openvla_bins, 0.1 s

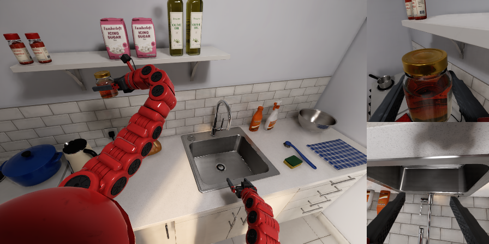R 281 307 797, 1 -6 100, -100 -1 1, 80. L -335 -153 630, -95 4 32, 25 -56 79, 67. Camera 1735, 0 -81 -59

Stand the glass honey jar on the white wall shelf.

128 128 128 128 128 128 255 128 114 117 130 131 134 182
